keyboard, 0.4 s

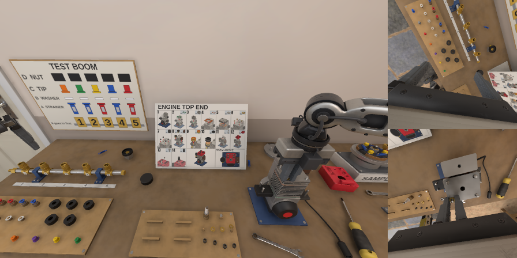R 269 345 276, 0 100 0, 100 0 -3, 12. L -415 226 221, -15 96 25, 63 -10 77, 110. Base. Camera 538, 0 55 83, 100 0 0

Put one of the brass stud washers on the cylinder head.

R> s1 z15
